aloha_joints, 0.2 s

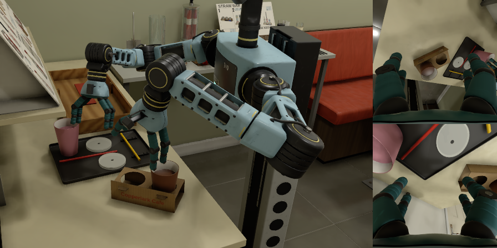R joints 67 30 -58 94 -106 88 82, 531 -55 166, 16 34 -92, -90 44 1, 95, tips 19 -56 131, 19 56 131, -19 56 131, -19 -56 131. L joints 87 80 -62 118 -75 91 -9, 428 285 272, 22 -27 -94, 60 -72 35, 112, tips 19 65 131, 19 -66 132, -19 -66 131, -19 66 131. Torso joints 686. Base. Camera 544 1107 769, -24 -85 -47, -97 24 5
[1.511, 1.397, -1.090, 2.059, -1.313, 1.596, -0.164, 1.00, 0.019, 0.065, 0.131, 0.019, -0.066, 0.132, -0.019, -0.066, 0.131, -0.019, 0.066, 0.131, 1.175, 0.523, -1.008, 1.645, -1.846, 1.544, 1.427, 0.85, 0.019, -0.056, 0.131, 0.019, 0.056, 0.131, -0.019, 0.056, 0.131, -0.019, -0.056, 0.131, 0.686, 0.000, 0.000, 0.000]

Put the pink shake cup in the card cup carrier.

[1.511, 1.397, -1.091, 2.059, -1.313, 1.597, -0.164, 1.00, 0.019, 0.065, 0.131, 0.019, -0.066, 0.132, -0.019, -0.066, 0.132, -0.019, 0.065, 0.132, 1.189, 0.563, -0.992, 1.555, -1.889, 1.526, 1.487, 0.86, 0.019, -0.056, 0.131, 0.019, 0.056, 0.131, -0.019, 0.056, 0.131, -0.019, -0.055, 0.131, 0.686, 0.000, 0.000, 0.000]
